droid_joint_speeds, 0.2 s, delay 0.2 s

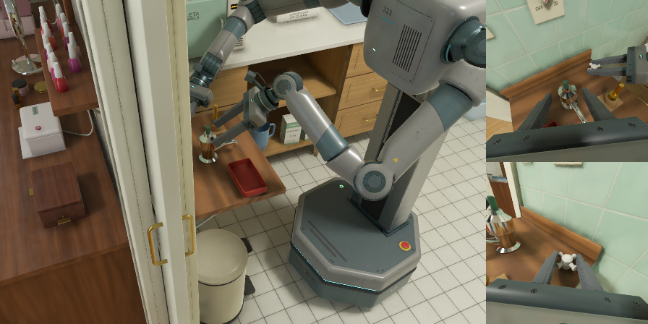R joints 31 59 -52 101 -144 15 27, 713 -327 882, 81 42 -40, 46 -89 -1, 46. L joints 48 4 -58 107 -161 85 37, 648 -146 965, 61 -40 -68, -55 -84 0, 76. Torso joints 744. Camera 1185 729 1858, -42 -58 -70, -83 55 5

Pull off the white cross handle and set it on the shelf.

[0.00, 0.00, 0.00, 0.00, 0.00, 0.00, 0.00, 0.72, 0.00, -0.03, -0.01, -0.11, -0.01, -0.08, -0.02, 0.40, 0.000]
